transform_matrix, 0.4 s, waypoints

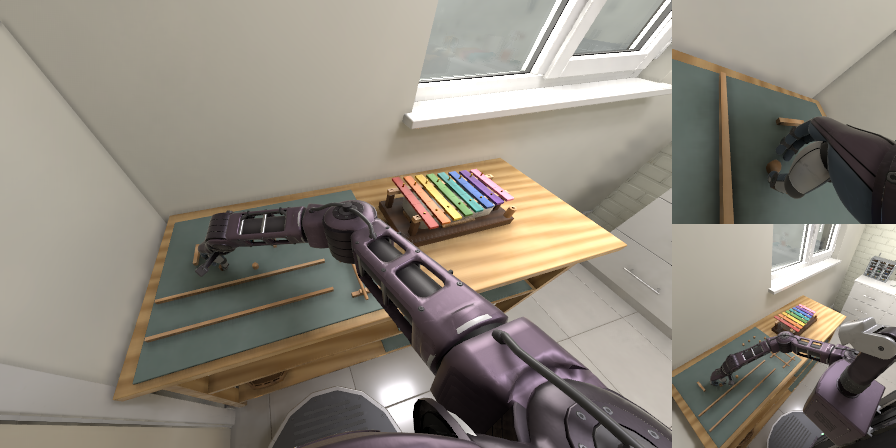R 524 214 30, -1 0 -100, 66 75 -1, 22, tips 13 23 103, 20 58 105, 5 58 104, -8 33 55, -18 32 50. Base. Head -13 47. Camera 129 -18 552, 66 -15 -73, -22 -97 0
matrix: -0.748 0.664 -0.005 0.524 0.664 0.748 -0.003 0.214 0.002 -0.006 -1.000 0.030; gripper: 0.022; thumb: 0.013 0.023 0.103; index: 0.020 0.058 0.105; middle: 0.005 0.058 0.104; ring: -0.008 0.033 0.055; little: -0.018 0.032 0.050
base: 0.000 0.000 0.000
head: -0.226 0.824

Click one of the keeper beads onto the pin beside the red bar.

matrix: -0.747 0.664 -0.003 0.524 0.664 0.747 -0.002 0.214 0.000 -0.004 -1.000 0.023; gripper: 0.026; thumb: 0.013 0.020 0.104; index: 0.020 0.059 0.105; middle: 0.005 0.059 0.105; ring: -0.008 0.033 0.056; little: -0.018 0.033 0.051
head: -0.225 0.824
